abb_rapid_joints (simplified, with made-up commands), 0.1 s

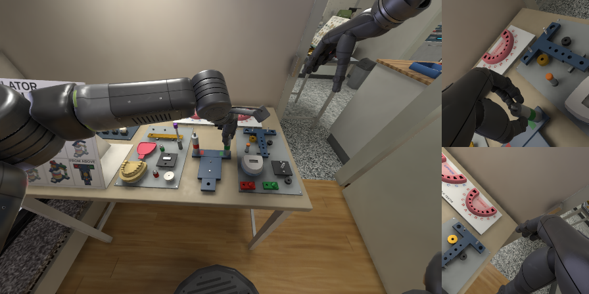R joints 136 64 -86 95 -90 92 -149, 507 -358 1107, 0 0 -100, 100 0 0, 96, tips 15 -12 123, 21 106 124, 4 106 125, -13 107 122, -28 104 102. L joints 113 7 -91 91 71 -69 59, 516 -124 916, -1 0 -100, -86 51 1, 19, tips 16 -30 124, 24 -64 125, 6 -64 126, -10 -41 57, -22 -42 52. Torso joints 170. Base. Camera 171 -20 1250, 67 -16 -72, -20 -98 4
T_ROB_R: MoveAbsJ [135.9,64.2,-86.4,95.3,-90.4,92.3,-149.0], v10, fine, tool0;
T_ROB_R: g_MoveTo 96.0;
T_ROB_R: Set_thumb [14.9,-12.0,123.1];
T_ROB_R: Set_index [21.1,105.6,124.2];
T_ROB_R: Set_middle [3.9,106.3,125.3];
T_ROB_R: Set_ring [-12.6,106.7,121.6];
T_ROB_R: Set_little [-28.2,104.3,102.2];
T_ROB_L: MoveAbsJ [112.9,6.8,-91.2,91.1,71.5,-69.1,59.2], v10, fine, tool0;
T_ROB_L: g_MoveTo 19.4;
T_ROB_L: Set_thumb [16.0,-29.7,123.8];
T_ROB_L: Set_index [24.0,-63.9,125.0];
T_ROB_L: Set_middle [5.6,-64.2,125.6];
T_ROB_L: Set_ring [-9.9,-41.4,57.4];
T_ROB_L: Set_little [-22.2,-41.6,52.2];
Set_torso [169.8];
Set_base [0.0,0.0,0.0];

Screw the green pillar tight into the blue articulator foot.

T_ROB_R: MoveAbsJ [135.9,64.3,-86.4,95.3,-90.4,92.2,-148.9], v10, fine, tool0;
T_ROB_L: MoveAbsJ [115.4,-1.7,-93.2,86.9,68.0,-86.0,89.2], v400, fine, tool0;
T_ROB_L: g_MoveTo 18.8;
T_ROB_L: Set_thumb [16.1,-29.9,124.1];
T_ROB_L: Set_index [23.7,-63.0,124.8];
T_ROB_L: Set_middle [5.6,-63.3,125.3];
T_ROB_L: Set_little [-22.0,-41.6,52.3];
